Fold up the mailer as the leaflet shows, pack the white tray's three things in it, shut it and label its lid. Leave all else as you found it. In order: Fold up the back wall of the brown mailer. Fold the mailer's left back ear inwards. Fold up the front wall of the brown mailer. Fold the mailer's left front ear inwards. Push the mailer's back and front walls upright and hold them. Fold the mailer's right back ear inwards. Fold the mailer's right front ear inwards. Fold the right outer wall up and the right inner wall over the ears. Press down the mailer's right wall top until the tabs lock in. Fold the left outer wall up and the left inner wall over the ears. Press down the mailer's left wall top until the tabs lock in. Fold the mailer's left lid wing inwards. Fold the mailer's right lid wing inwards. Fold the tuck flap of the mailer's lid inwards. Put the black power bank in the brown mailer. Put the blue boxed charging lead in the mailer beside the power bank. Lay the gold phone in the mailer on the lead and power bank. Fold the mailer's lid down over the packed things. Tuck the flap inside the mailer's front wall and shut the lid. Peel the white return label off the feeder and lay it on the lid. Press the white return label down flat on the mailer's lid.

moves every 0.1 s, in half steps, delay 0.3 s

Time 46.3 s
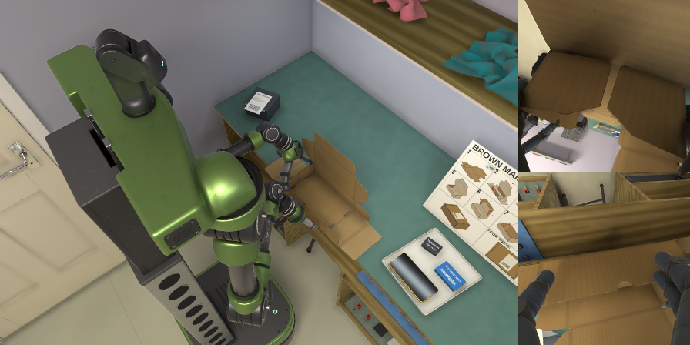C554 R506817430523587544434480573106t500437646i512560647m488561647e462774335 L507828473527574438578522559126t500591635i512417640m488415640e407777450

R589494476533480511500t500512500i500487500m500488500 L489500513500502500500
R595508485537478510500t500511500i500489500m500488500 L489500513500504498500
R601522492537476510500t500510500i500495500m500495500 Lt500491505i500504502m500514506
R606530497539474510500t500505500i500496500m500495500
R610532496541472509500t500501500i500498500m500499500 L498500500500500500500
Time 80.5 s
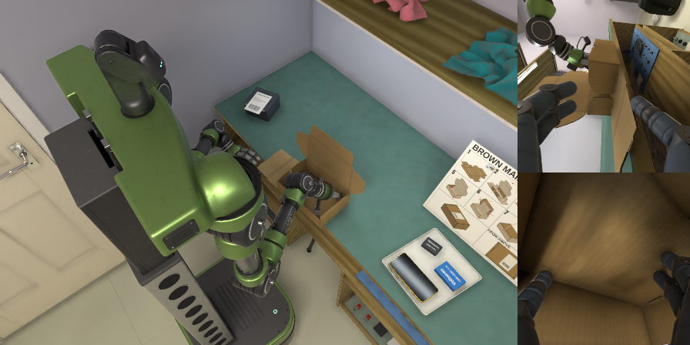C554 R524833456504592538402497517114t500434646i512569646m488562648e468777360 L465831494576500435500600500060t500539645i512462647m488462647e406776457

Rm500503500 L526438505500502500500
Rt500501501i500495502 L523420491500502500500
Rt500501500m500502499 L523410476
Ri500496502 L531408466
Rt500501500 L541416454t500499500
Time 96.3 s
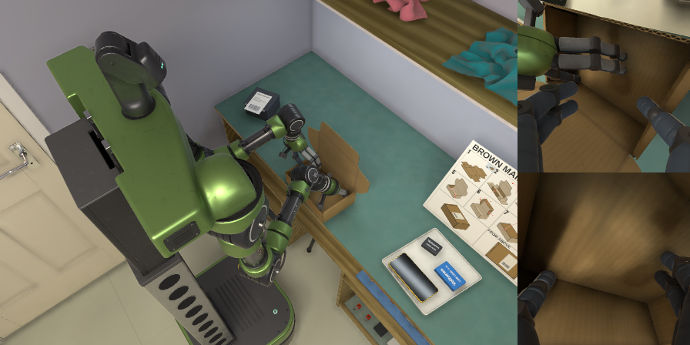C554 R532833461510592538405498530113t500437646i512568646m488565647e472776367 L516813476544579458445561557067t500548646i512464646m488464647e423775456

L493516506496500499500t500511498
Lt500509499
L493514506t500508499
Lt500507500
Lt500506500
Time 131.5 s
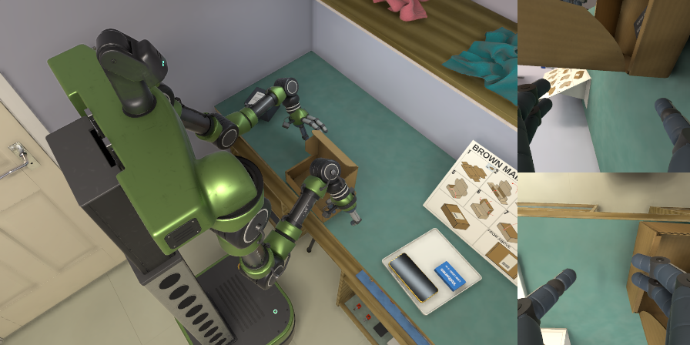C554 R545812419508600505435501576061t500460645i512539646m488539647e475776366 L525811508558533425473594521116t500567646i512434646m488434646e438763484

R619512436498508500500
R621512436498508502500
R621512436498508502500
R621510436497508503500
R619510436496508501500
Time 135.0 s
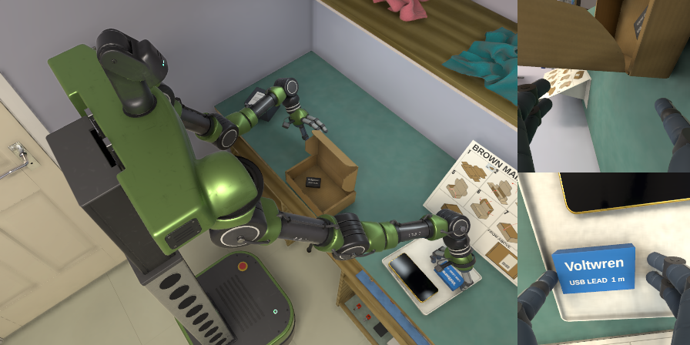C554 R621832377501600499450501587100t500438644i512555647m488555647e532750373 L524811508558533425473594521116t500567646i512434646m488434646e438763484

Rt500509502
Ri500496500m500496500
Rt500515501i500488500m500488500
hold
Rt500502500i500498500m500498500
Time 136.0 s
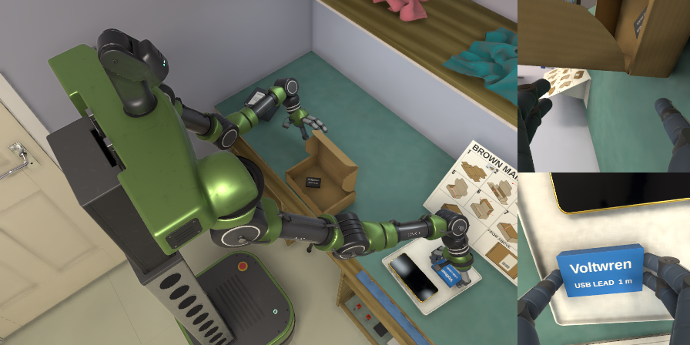C554 R621833378500600500450500587081t500449645i512548646m488548646e532750374 L525811508558533425473594521116t500567646i512434646m488434646e438763484

R496478499i500490500m500490500
R490460502
R469454515500498498500
R443460529502496498500
R415468544502494498500
R397474552502494498500
R386476558502492498500
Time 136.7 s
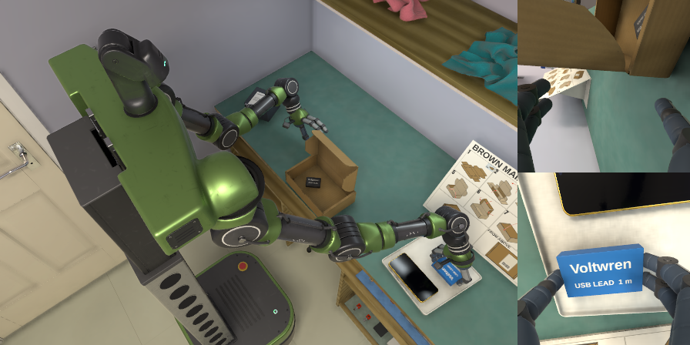C554 R618827379501600500449500586081t500449645i512547646m488547647e524757373 L525811508558533425473594521116t500567646i512434646m488434646e438763484

R382478559502492498500
R382478559502492498500
R384478559502492498500
R384478561502492498500
R384478561502492498500
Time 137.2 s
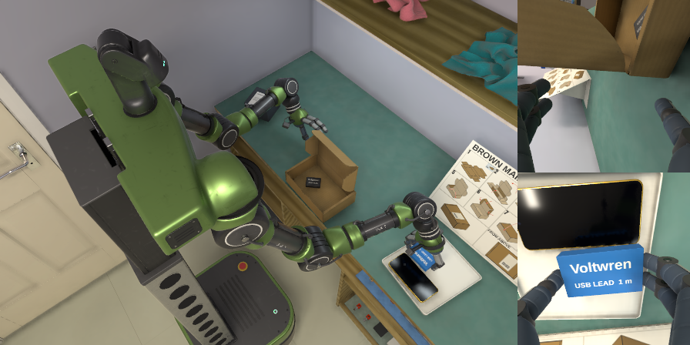C554 R596822391503600501445501583081t500449645i512547646m488547647e501769372 L525811508558533425473594521116t500567646i512434646m488434646e438763484

R384478561503492497500
R386478558503492497500
R386478558502492498500
R386478558502492498500
R387478562502492498500
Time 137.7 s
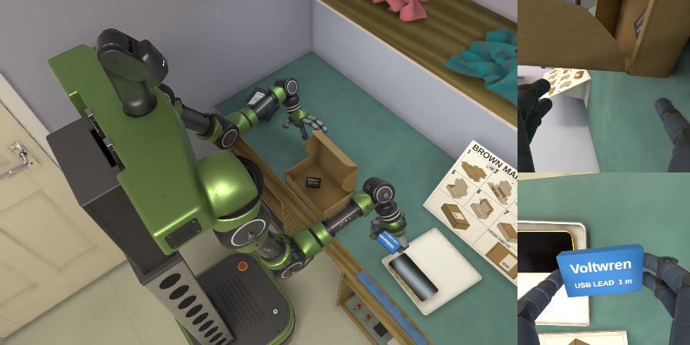C554 R571817405506600503440502580081t500449645i512547646m488547647e484775369 L525811508558533425473594521116t500567646i512434646m488434646e438763484

R387480564503490497500
R393482573503488497500
R401486580505484495500
R414490583503480495500
R425492585503476495500
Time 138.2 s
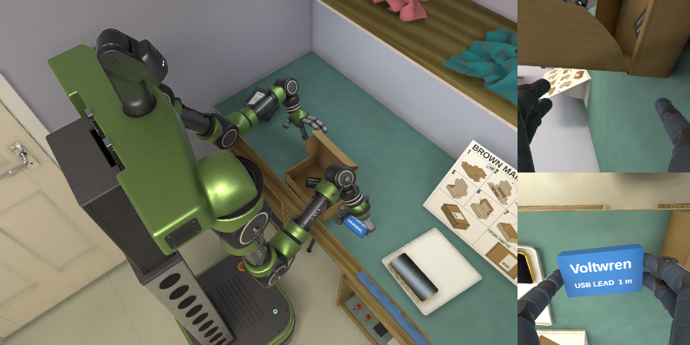C554 R546812418509599505435503576080t500449645i512547646m488547647e473776365 L525811508558533425473594521116t500567646i512434646m488434646e438763484

R435496586502470498500
R444498586498464498500
R451500585496460501500
R457500583494456501500
R461502581493454504500
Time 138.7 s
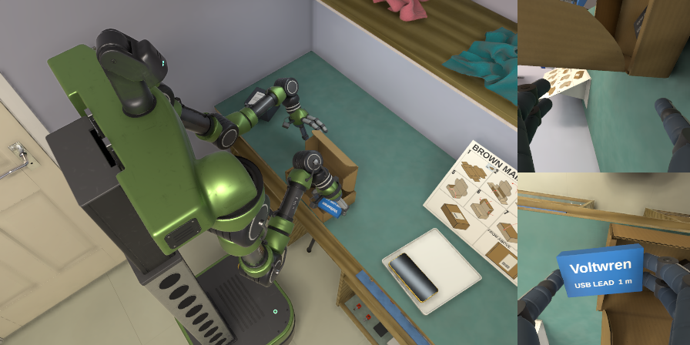C554 R528811437512599508423505563080t500449645i512547646m488547647e472776368 L525811508558533425473594521116t500567646i512434646m488434646e438763484

R464502576493456504500
R475500553497470503500
hold
R495498505500496500500
hold
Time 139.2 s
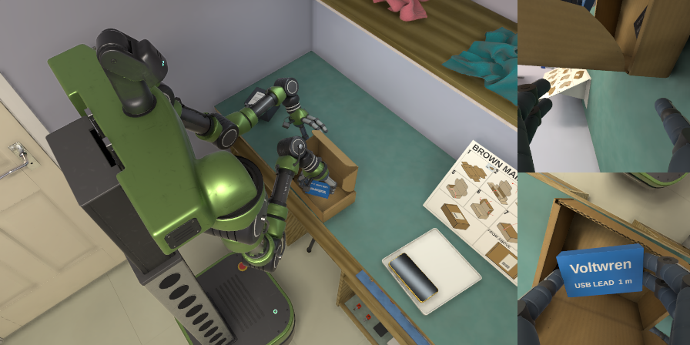C554 R520811455508600505406506535080t500449645i512547646m488547647e474774378 L525811508558533425473594521116t500567646i512434646m488434646e438763484

hold
hold
hold
R501500496
hold
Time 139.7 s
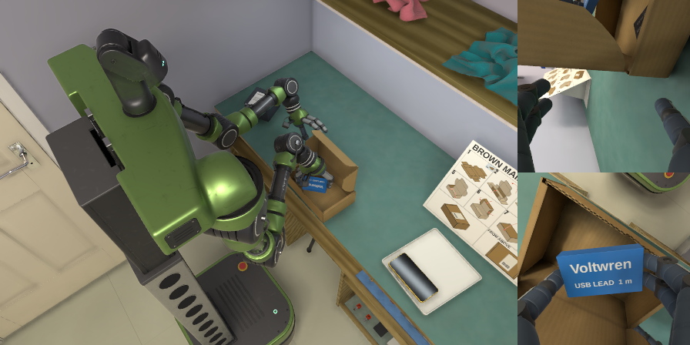C554 R519811457508600505405506531080t500449645i512547646m488547647e474774378 L525811508558533425473594521116t500567646i512434646m488434646e438763484

hold
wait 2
R524512499498492502500
R547526500497484505500
R553546500495482505500
R541560499495484505500
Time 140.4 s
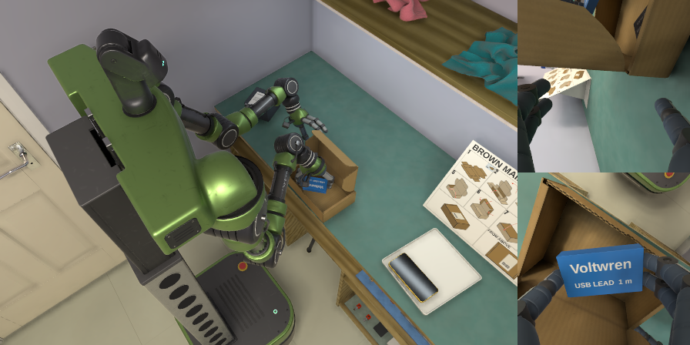C554 R519811457508600505405506531080t500449645i512547646m488547647e474774378 L525811508558533425473594521116t500567646i512434646m488434646e438763484

R524568499497488505500
R514568499497490505500
R510560500497494505500
R508550500497496505500
R504536501
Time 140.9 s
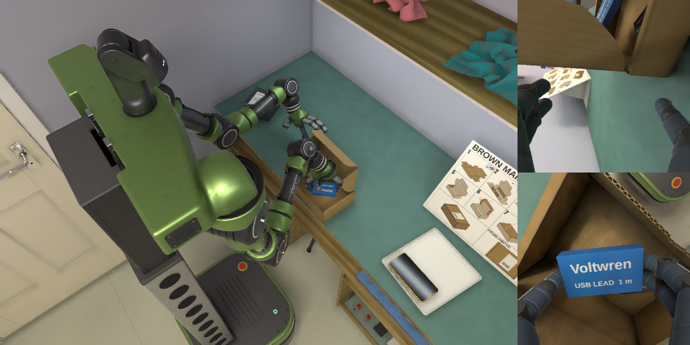C554 R528823457503600502402503520080t500449645i512547646m488547647e476774379 L525811508558533425473594521116t500567646i512434646m488434646e438763484

R500526500
R500514498
R500506498500500500500
hold
hold
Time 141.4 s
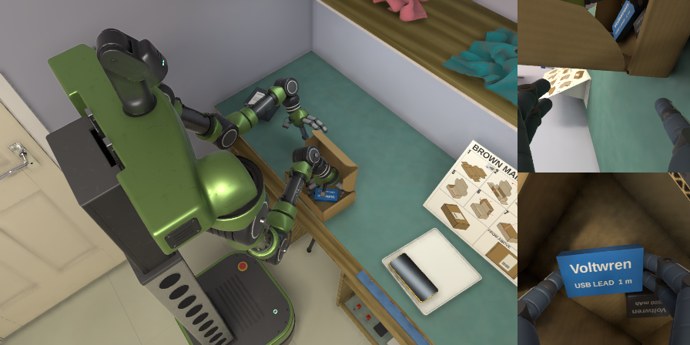C554 R529833457500600500402500517080t500449645i512547646m488547647e477773381 L525811508558533425473594521116t500567646i512434646m488434646e438763484

Rt500508500i500493500m500493500
Rt500503500i500498500m500498500
Rt500499500i500501500m500501500
Rt500498500i500502500m500502500
Rt500497500i500503500m500503500
Rt500497500i500503500m500503500
Rt500498500i500503500m500503500
Rt500500501i500503500
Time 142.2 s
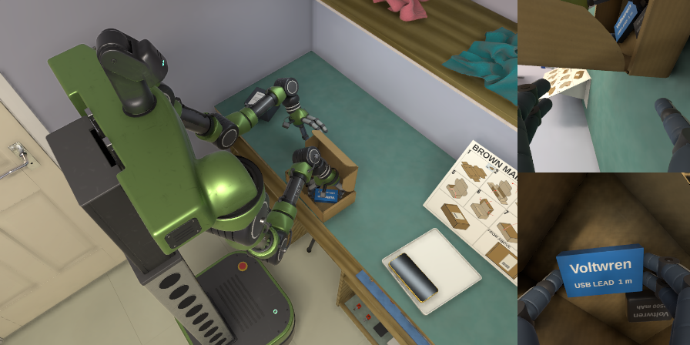C554 R529833457500600500401500517085t500447645i512549646m488549647e477773381 L525811508558533425473594521116t500567646i512434646m488434646e438763484

R498494498t500501500i500502500
R495476497502500498500
R493452495503502495500
R490432494505504493500
R487422495505508495500
R476420495505512495500
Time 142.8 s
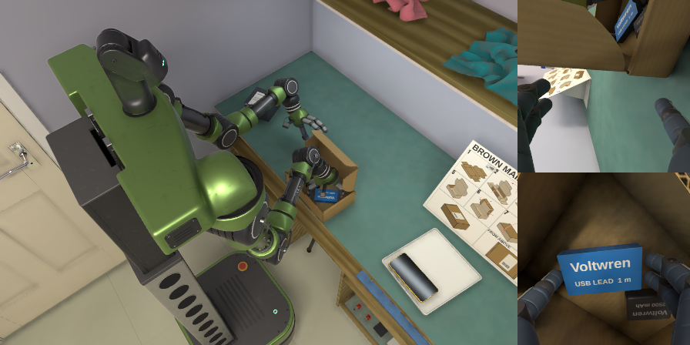C554 R529831457501600501402501517089t500446645i512553647m488552647e477774380 L525811508558533425473594521116t500567646i512434646m488434646e438763484

R466426493505516495500
R459442482507524494500
R466460469507532494500
R488478447507538496500
R513488431507542496500
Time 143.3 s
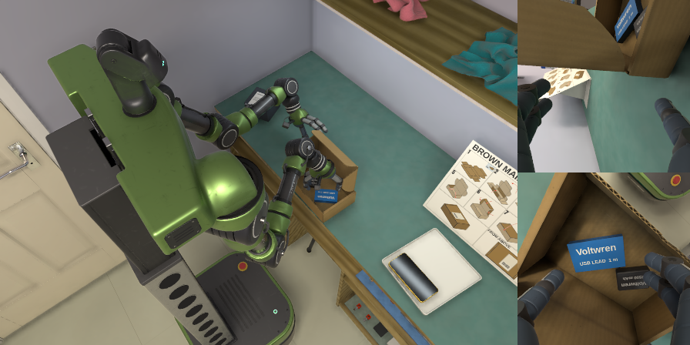C554 R524815457506600504403505525089t500446645i512553647m488552647e475774378 L525811508558533425473594521116t500567646i512434646m488434646e438763484

R531494419506544499500
R540496413504540499500
R548498411500528500500
R554500412494512499500
R562502412484494503500
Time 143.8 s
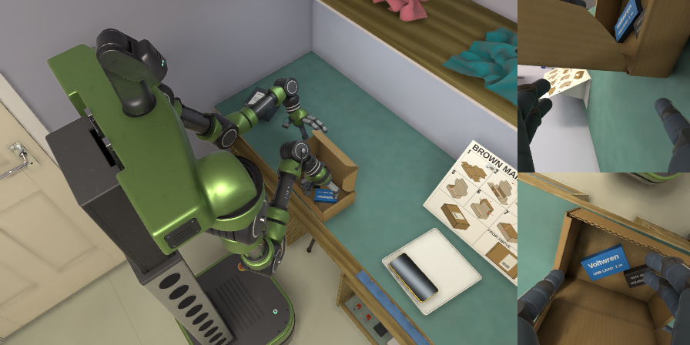C554 R525811444510599508415505553089t500446645i512553647m488552647e473776370 L525811508558533425473594521116t500567646i512434646m488434646e438763484

R571506412479478505500
R578510411475470506500
R586512409477468505500
R591514410479470505500
R593516412480472504500
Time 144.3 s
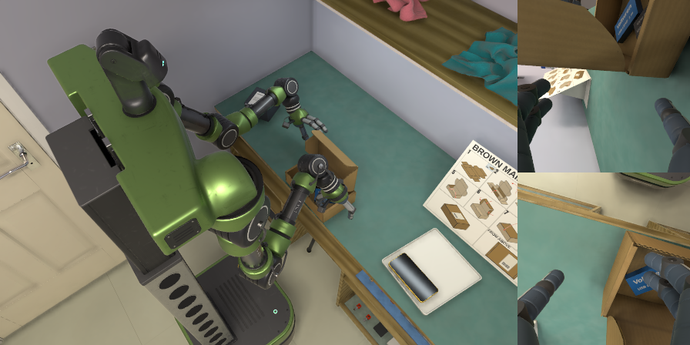C554 R538811425508600499416507553089t500446645i512553647m488552647e472776364 L525811508558533425473594521116t500567646i512434646m488434646e438763484

R593516414482476504500
R593518414482478504500
R595516413484478502500
R596518415484476502500
R595518413484476502500
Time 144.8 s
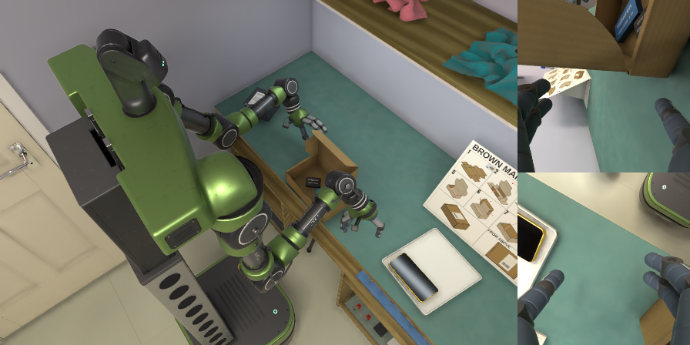C554 R558815405505599485406510533089t500446645i512553647m488552647e475776364 L525811508558533425473594521116t500567646i512434646m488434646e438763484

R596518415484476503500
R596518415484478503500
R591516420484480503500
R561510443490484500500
R530504471
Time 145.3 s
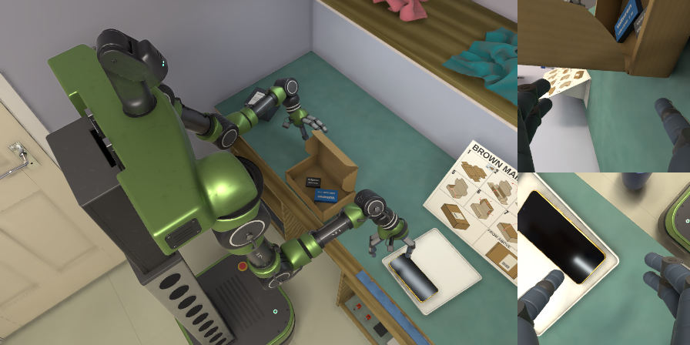C554 R579819386505597474402509515089t500446645i512553647m488552647e483775365 L525811508558533425473594521116t500567646i512434646m488434646e438763484

hold
hold
hold
hold
hold
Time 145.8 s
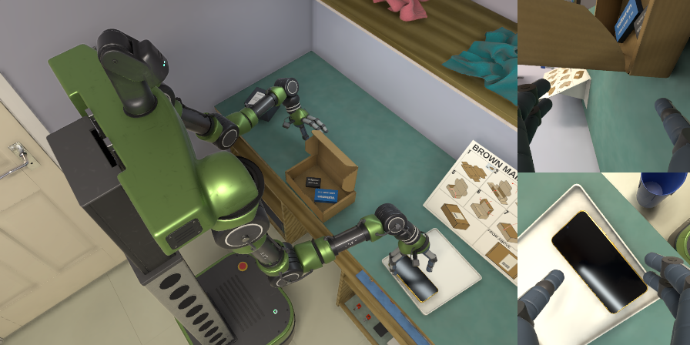C554 R589821377507595470401509506089t500446645i512553647m488552647e487775365 L525811508558533425473594521116t500567646i512434646m488434646e438763484

hold
R498498500
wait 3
R500518500t500499500i500501500m500501500
R500538500
R498544498
R500536500500498500500m500501500
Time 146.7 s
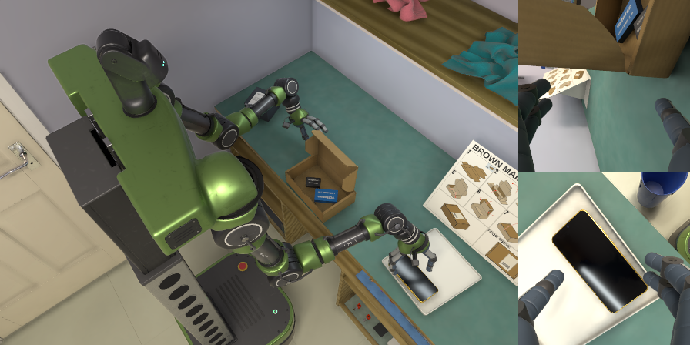C554 R589821377507595470401509506089t500446645i512553647m488552647e487775365 L525811508558533425473594521116t500567646i512434646m488434646e438763484

R500524500
R504516501
R507512505
R512510508
R514510509
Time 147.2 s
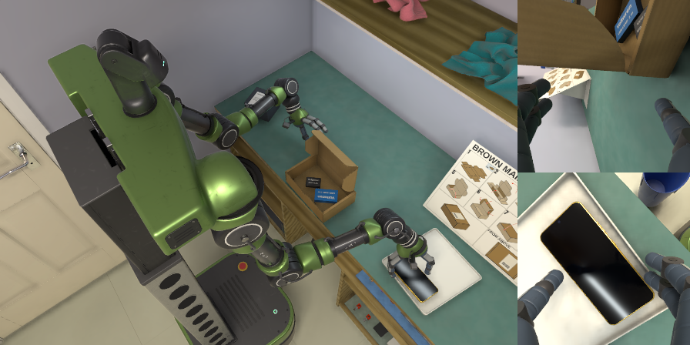C554 R590829377507595469401509505091t500445645i512553647m488553647e487774365 L525811508558533425473594521116t500567646i512434646m488434646e438763484

R517510511
R521510514
R524510515m500497501
R519508512m500495502
R512508506m500494502
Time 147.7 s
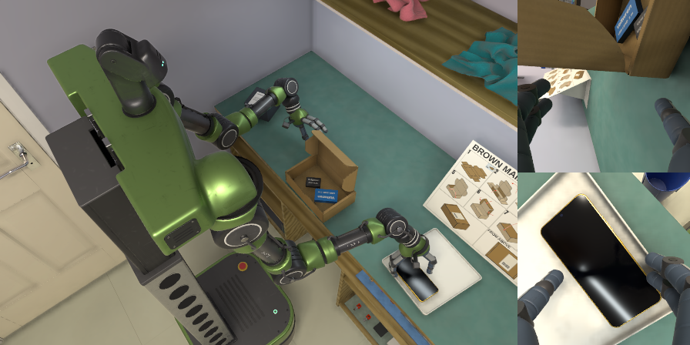C554 R593830379506595469400508505092t500445645i512553647m488557646e491773367 L524811508558533425473594521116t500567646i512434646m488434646e438763484

Rm500492502
hold
hold
R514502507m500492501
R530502516
